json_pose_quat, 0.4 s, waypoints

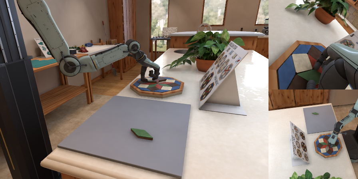R 569 330 943, 0 1 -100, 80 60 1, 19, tips 22 30 129, 23 82 131, 8 54 76, -13 51 67. Base. Camera 692 -722 1297, -20 91 -36, 98 20 -3
{"arm": {"position": [0.569, 0.330, 0.943], "rotation": [0.001, 0.447, 0.895, 0.004], "gripper": 0.019, "thumb": [0.022, 0.030, 0.129], "index": [0.023, 0.082, 0.131], "middle": [0.008, 0.054, 0.076], "ring": [-0.013, 0.051, 0.067]}, "base": [0.000, 0.000, 0.000]}

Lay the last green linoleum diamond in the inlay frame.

{"arm": {"gripper": 0.021, "thumb": [0.022, 0.028, 0.129], "index": [0.023, 0.084, 0.131], "middle": [0.008, 0.052, 0.084], "ring": [-0.013, 0.050, 0.073]}}
